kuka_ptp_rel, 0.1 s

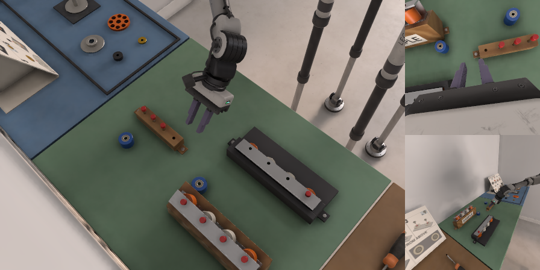R joints 57 93 -97 126 57 -64 -118, 751 68 91, 55 15 -82, 26 -96 0, 28. Torso joints 631. Base. Camera 990 577 986, -23 -45 -86, -86 51 -4

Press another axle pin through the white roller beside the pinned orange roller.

PTP_REL {A1 1.16, A2 0.08, A3 -0.10, A4 -1.63, A5 0.67, A6 0.82, A7 -1.70}
